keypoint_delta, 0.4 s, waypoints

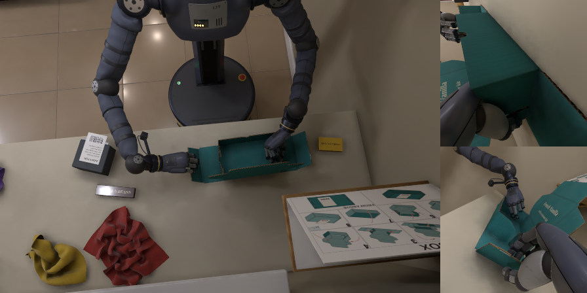R -110 1227 250, 44 90 5, 89 -44 9, 16, tips 15 30 124, 21 61 125, 4 62 125, -13 60 122, -28 63 110. L 227 1251 256, 24 57 -78, 97 -13 20, 0, tips 14 -38 124, 24 -51 126, 7 -51 124, -10 -43 56, -22 -42 51. Base. Camera 1279, 0 97 24, 100 0 0

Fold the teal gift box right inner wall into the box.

R504499500504497499481509496t500506500i500491500m500492500r500490500l501489499 L502510499505500501496501500t506468484i496516493m497513493r499500499l501501501 B500500500
